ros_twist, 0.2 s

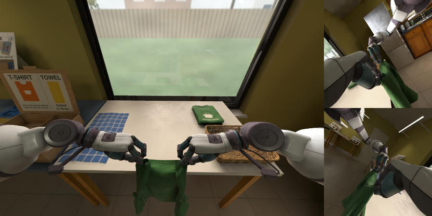R 452 -85 187, 5 47 -88, 10 88 47, 0, tips 21 46 155, 29 63 155, 6 62 154. L 457 91 184, 3 -47 -88, -7 88 -47, 0, tips 16 -51 153, 31 -65 155, 5 -66 155. Base. Head 0 35. Camera 232 0 581, 82 0 -57, 0 -100 0

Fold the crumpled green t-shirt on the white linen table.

right_twist: {linear: {x: 0.075, y: -0.002, z: -0.146}, angular: {x: -0.06, y: 0.00, z: 0.00}}
right_gripper: {position: 0.000}
right_thumb: {thumb_x: 0.000, thumb_y: 0.000, thumb_z: 0.000}
right_index: {index_x: 0.000, index_y: 0.000, index_z: 0.000}
right_middle: {middle_x: 0.000, middle_y: 0.000, middle_z: 0.000}
left_twist: {linear: {x: 0.071, y: -0.002, z: -0.144}, angular: {x: 0.08, y: 0.01, z: 0.00}}
left_gripper: {position: 0.000}
left_thumb: {thumb_x: 0.000, thumb_y: 0.000, thumb_z: 0.000}
left_index: {index_x: 0.000, index_y: 0.000, index_z: 0.000}
left_middle: {middle_x: 0.000, middle_y: 0.000, middle_z: 0.000}
cmd_vel: {linear: {x: 0.000, y: 0.000}, angular: {z: 0.00}}
head: {pan: 0.00, tilt: 0.00}
